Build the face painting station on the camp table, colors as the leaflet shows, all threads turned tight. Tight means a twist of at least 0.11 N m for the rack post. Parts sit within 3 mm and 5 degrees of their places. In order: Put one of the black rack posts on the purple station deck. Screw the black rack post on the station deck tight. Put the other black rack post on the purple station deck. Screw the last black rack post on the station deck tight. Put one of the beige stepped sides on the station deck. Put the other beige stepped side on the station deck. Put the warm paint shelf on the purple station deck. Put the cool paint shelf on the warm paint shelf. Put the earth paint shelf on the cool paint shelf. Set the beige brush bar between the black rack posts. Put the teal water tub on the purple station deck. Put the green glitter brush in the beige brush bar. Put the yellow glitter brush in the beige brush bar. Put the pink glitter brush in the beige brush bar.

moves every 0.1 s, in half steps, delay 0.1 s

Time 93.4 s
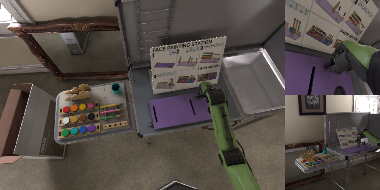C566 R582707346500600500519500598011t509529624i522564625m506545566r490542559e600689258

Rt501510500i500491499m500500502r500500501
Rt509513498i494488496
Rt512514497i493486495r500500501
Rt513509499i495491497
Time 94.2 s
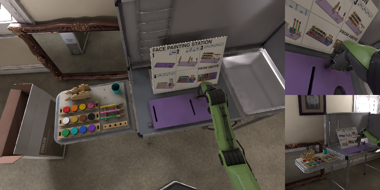C566 R582707346500600500519500598000t507536624i524556625m506545568r490542561e600689258

Rt512513495i496489494
Ri496488495
Rt511515494
hold
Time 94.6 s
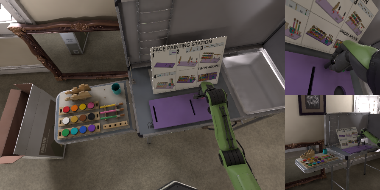C566 R582707346500600500519500598004t511533624i518559624m506545569r490542561e600689258

Rt503499499i499502500
Rt502496500i499505500
Rt501496500
Rt497498500i504503500
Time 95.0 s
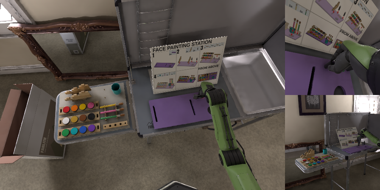C566 R582707346500600500519500598009t515530624i515562625m506545569r490542561e600689258

Rt490501500i509500500
Rt486505500i512496500
Rt488507500i510494500
Rt497509499i504492499
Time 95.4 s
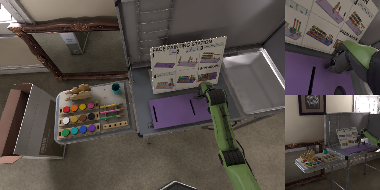C566 R582707346500600500519500598010t506529624i524563625m506545569r490542561e600689258

Rt506512498i497488497
Rt512514497i493486495
Rt513509499i494490497
Rt513509499
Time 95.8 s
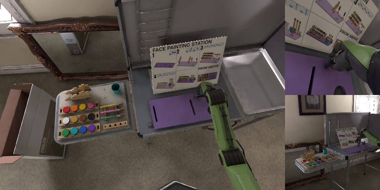C566 R582707346500600500519500598000t503537624i527554624m506545569r490542561e600689258

Rt513510498i496491496
Rt513511497i496490495
Rt513512496i496490495
Rt513513495i495489495
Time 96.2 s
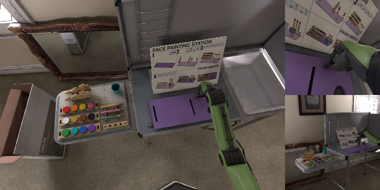C566 R582707346500600500519500598001t506534624i524556625m506545569r490542561e600689258

Rt512515495
Rt511516494
Ri499486495
Rt504500499i497502500
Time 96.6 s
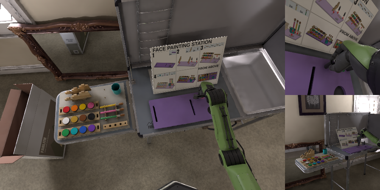C566 R582707346500600500519500598005t512532624i518559625m506545569r490542561e600689258

Rt504498500i498504500
Rt503496500i499506500
R500500500t499497500i501504500
Rt492500500i506501500
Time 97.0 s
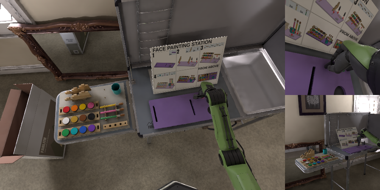C566 R582707346500600500519500598010t516529624i516563625m506545569r490542561e600689258

Rt487504500i511497500
Rt487507500i512494500
Rt493508499i507493499
Rt502510499i499490498
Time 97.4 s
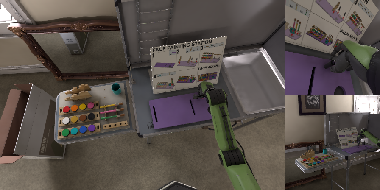C566 R582707346500600500519500598008t504531624i526562625m506545569r490542561e600689258

Rt510513498i494486496
Rt512514497i493486495
Rt512508499i496491497
Rt512507498i496492496
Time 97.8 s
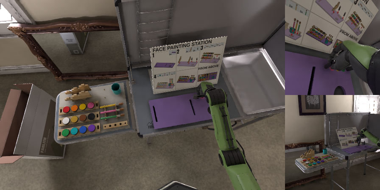C566 R582707346500600500519500598000t505539624i526554624m506545569r490542561e600689258

Rt512508498i495491496
Rt512510496i495490495
Rt512512496i495489495
Rt512514495
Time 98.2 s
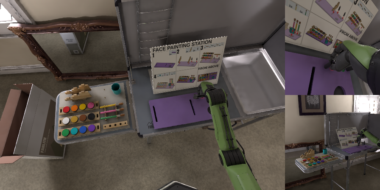C566 R582707346500600500519500598001t507534624i522557625m506545569r490542561e600689258

Ri497488495
Rt510516494
hold
Rt504499499i498503500
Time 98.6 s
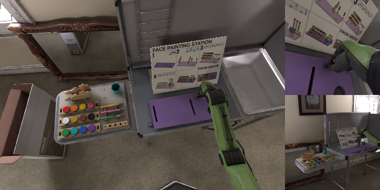C566 R583707346500600500519500598006t512532625i517559625m506545569r490542561e600689258

Rt503496500i498506500
Rt502496500
Rt495498500i504503500
Rt489502500i510499500
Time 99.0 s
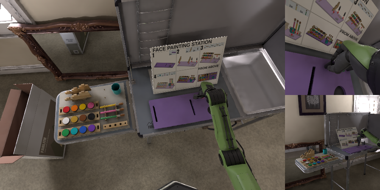C566 R582707346500600500519500598011t516528624i515564625m506545569r490542561e600689258

Rt486506500i513495500
Rt490508500i509493500
Rt499509499i502491499
Rt508512498i496488496
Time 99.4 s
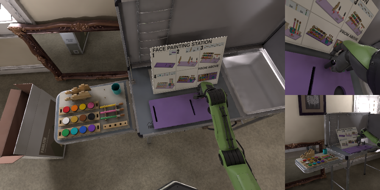C566 R582707346500600500519500598006t502532624i528561625m506545569r490542561e600689258

Rt512514497i493486495
Rt513509499i495491497
Ri495491497
Rt513510498
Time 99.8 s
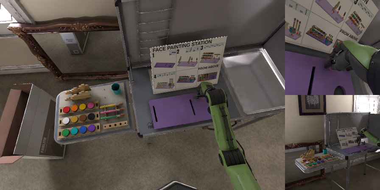C566 R582707346500600500519500598000t504536624i526555624m506545569r490542561e600689258

Rt512511496i495490495
Rt512513495
Rt513514495i496489494
Rt512515495i496488495
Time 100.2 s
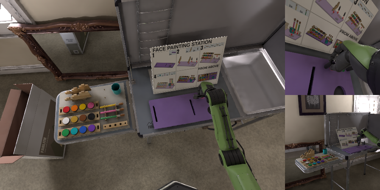C566 R582707346500600500519500598003t507533624i522557625m506545569r490542561e600689258

hold
Rt510517494
Rt505500499i499502500
Rt503497499i499505500
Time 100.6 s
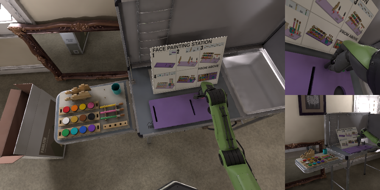C566 R583707346500600500519500598006t514531625i516560625m506545569r490542561e600689258

Rt501496500i499506500
Rt497498500i502504500
Rt491501500i508500500
Rt487505500i512496500
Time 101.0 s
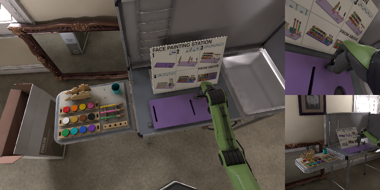C566 R582707346500600500519500598012t515528624i516565625m506545569r490542561e600689258

Rt488507500i511493500
Rt495508499i505492499
Rt504511499i498489498
Rt511514498i494486496
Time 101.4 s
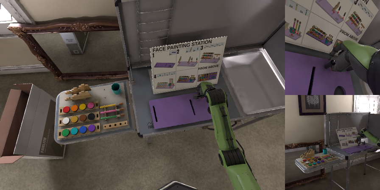C566 R582707346500600500519500598003t501534624i529559625m506545569r490542561e600689258

Rt514510499i494490497
Ri495492496
Rt511508498
Rt511509497i495491495
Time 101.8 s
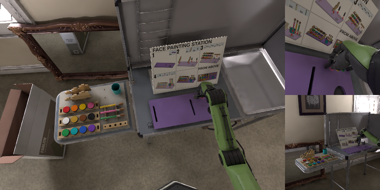C566 R582707346500600500519500598000t506537624i525555625m506545569r490542561e600689258

Rt511511496
Rt512512495i496489495
Ri497488495
Rt511515495i497487495
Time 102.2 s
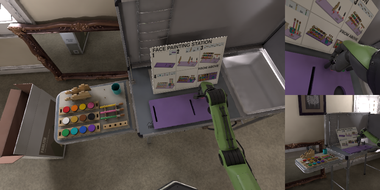C566 R582707346500600500519500598003t509534624i521558625m506545569r490542561e600689258

hold
Rt505500499i497502500
Rt504498499i499504500
Rt503496499i499505500
